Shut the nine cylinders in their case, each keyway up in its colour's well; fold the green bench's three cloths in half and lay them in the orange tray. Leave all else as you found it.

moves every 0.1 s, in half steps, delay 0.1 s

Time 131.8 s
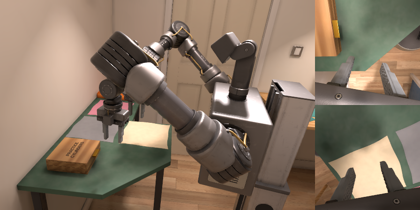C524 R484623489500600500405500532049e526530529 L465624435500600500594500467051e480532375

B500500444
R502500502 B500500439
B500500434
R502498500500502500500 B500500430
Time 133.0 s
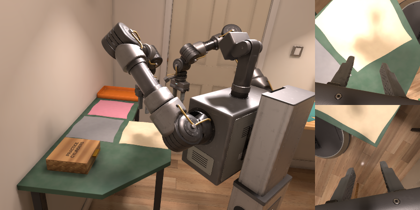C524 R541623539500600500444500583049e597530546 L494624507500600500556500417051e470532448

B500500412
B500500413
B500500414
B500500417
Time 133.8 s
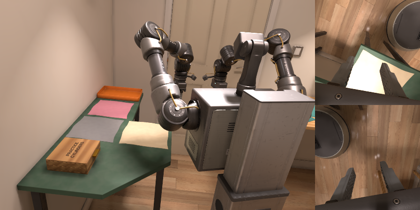C524 R601623548500600500491500600049e656530525 L543624542500600500510500400051e496532505

R498500500 B500500439
B500500445
L498500498 B500500451
B500500457
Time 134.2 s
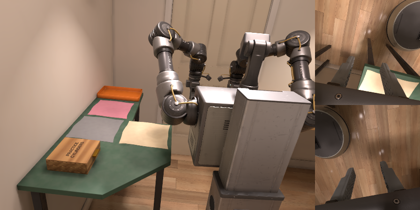C524 R618624545500600500505500600049e668530516 L561624548500600500495500400051e507532516

B500500464
R498500500 B500500471
L498500502 B500500478
B500500486
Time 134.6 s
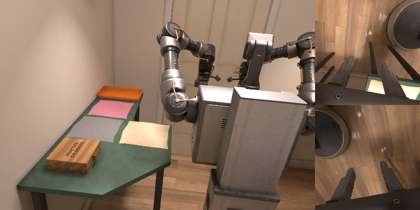C524 R630624541500600500515500599049e677530506 L573624549500600500485500401051e517532524

R496498499500498500500 L496500499 B500500494
hold
hold
R500500500
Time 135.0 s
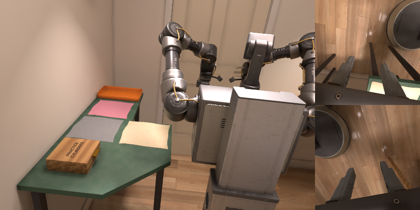C524 R631623540500600500516500599049e679530504 L574624550500600500483500401051e519532526

hold
hold
hold
hold
B500500499
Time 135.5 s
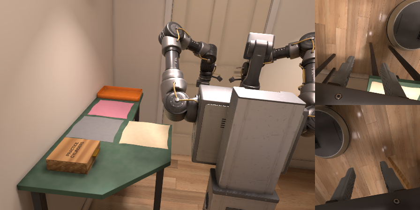C524 R631623540500600500516500599049e679530504 L574624550500600500483500401051e519532526

B500500496
B500500493
B500500489
B500500487
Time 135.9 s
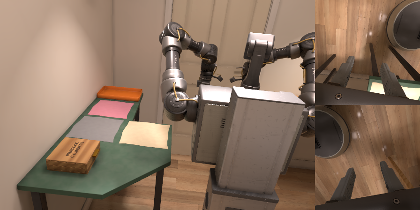C524 R632623540500600500517500599049e679530503 L576624550500600500482500402051e520532527

B500500485
B500500484
B500500483
B500500483
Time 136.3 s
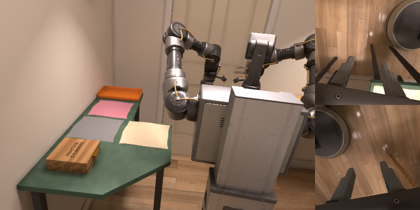C524 R637623538500600500521500598049e682530500 L581624550500600500478500402051e524532529

B500500483
B500500484
B500500486
B500500488
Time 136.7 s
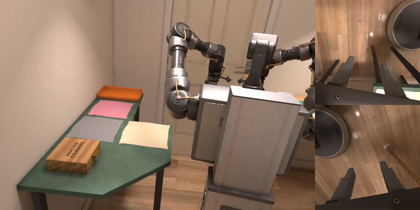C524 R643623535500600500527500596049e686530494 L588624550500600500473500404051e530532533

B500500490
B500500493
hold
hold
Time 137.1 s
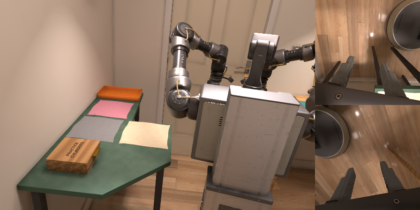C524 R645623534500600500529500596049e688530492 L590624550500600500471500404051e532532534

hold
hold
hold
hold
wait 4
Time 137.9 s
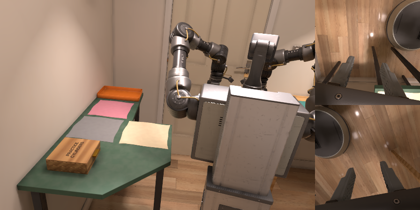C524 R645623534500600500529500596049e688530492 L590624550500600500471500404051e532532534

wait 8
B498500499
B489500491
B474501478
L501496494 B459501465
R503494486 B450502458
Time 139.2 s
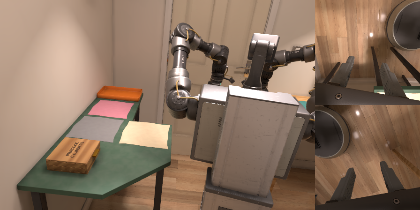C524 R647624529500600499531501595049e688530485 L592625547500600499468500405051e534532531

B449502458
B456502463
R499502506 B472501478
B489500490
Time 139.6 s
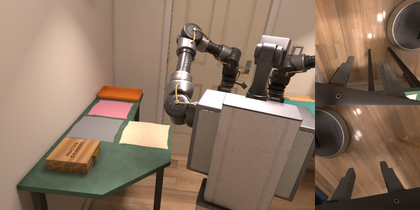C524 R652623500500600500542500591049e688530454 L600623524500600501457501410051e540532518

R500504512 L498506510 B499500487
R500504508 L501504506 B502500470
B500500451
R504498491 B500500439
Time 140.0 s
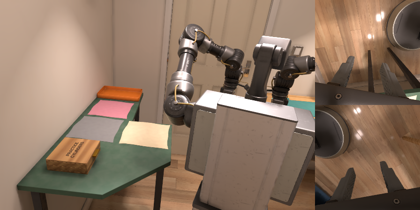C524 R655624496500600499546500589049e689530446 L604624523500600500453500412051e545532517

R504498491 L505496493 B500500435
B500500441
B500500453
R497500504 B500500472
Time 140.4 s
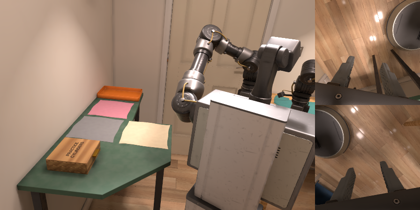C524 R671623480500600500561500579049e696530425 L626623515500600500438500421051e566532521

L496500501 B501500490
R495498503 L494500501 B506500504
B515500512
B526501518
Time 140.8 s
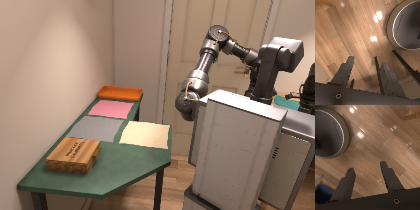C524 R675623476500600500565500576049e697530421 L631623513500600501435500424051e572532522

L505504507 B535501523
B544501527
B551501531
L500500502 B557502537
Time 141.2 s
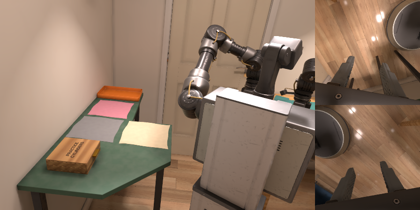C524 R678623493500600500560500580049e703530439 L632624528500600500439500420051e572532533

B562502541
R497500504 L498500502 B567503544
R499502504 B570503545
B573503547
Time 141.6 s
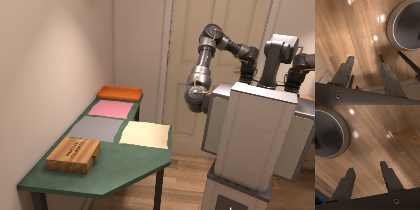C524 R682623524500600500550500586049e713530473 L632624553500600500449500414051e572532551

B574503547
B573503548
B570503546
B568503544
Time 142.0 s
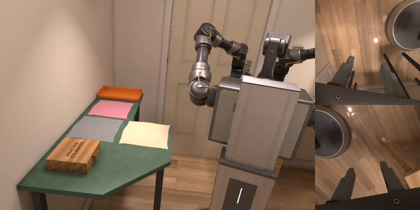C524 R681624562500600500538500592049e719530516 L628624584500600500461500408051e569532574

B563503541
B557502536
B551502532
B542502527
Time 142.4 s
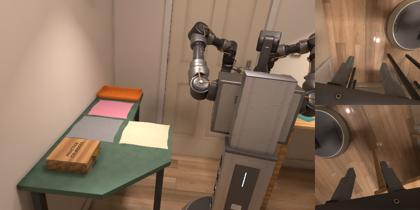C524 R676624595500600500527500596049e720530554 L621624610500600500473500404051e563532593

B534501522
B525501515
R503498494 B517501510
R503498494 L503498496
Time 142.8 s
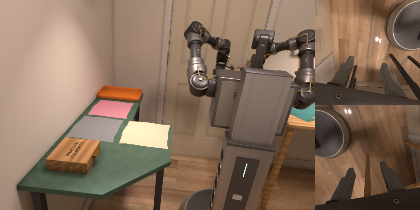C524 R672624613500600499520500598049e718530575 L616624625500600500479500402051e560532603

hold
hold
hold
hold
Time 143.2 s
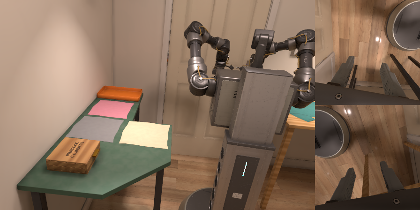C524 R672623615500600500520500598049e718530577 L616624626500600500480500402051e560532605

hold
hold
hold
hold
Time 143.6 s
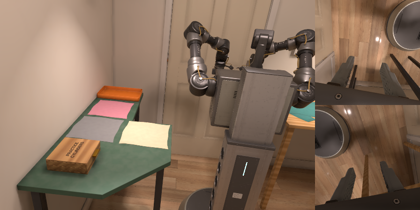C524 R672624615500600500519500598049e718530577 L615624626500600500480500402051e559532605

hold
hold
R484504509 L488504508 B500500500
R468508518500498500500 L475508514500498500500
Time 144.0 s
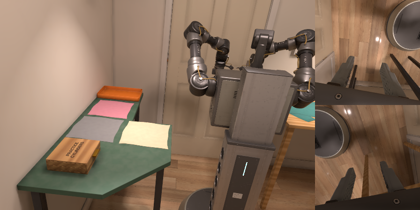C524 R672623615500600500519500598049e718530577 L615624626500600500480500402051e559532605

R450512529 L459512523500496500500
R440514539500496500500 L450516529
R431518544500496500500 L443518534500496500500
R426520547500496500500 L440518536500496500500
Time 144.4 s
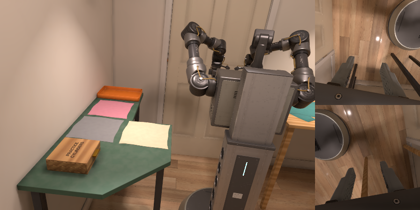C524 R662626621500600499517501598049e706534584 L607626631500600500482500402051e552534606

R422520548502496500500e413524528 L438518537500494500500
R422520548502496500500 L438518537
R429518543502496500500 L443518534500496500500e459528511
R440516537500496500500 L450516529500496500500e463528511
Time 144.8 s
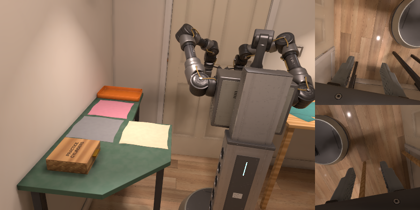C524 R649629629500600500515500599049e693538588 L597629637500600500485500401051e546537607

R451512531 L461512523e472522507
R463510524 L470508519500498502500
R479506512502498500500 L484504509
R493500505
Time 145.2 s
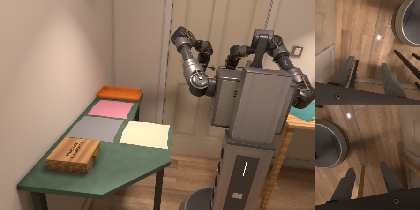C524 R638632636500600499513501599049e680543591 L588632643500600499487499401051e540541608

L500500500
hold
L500500500
B501500502
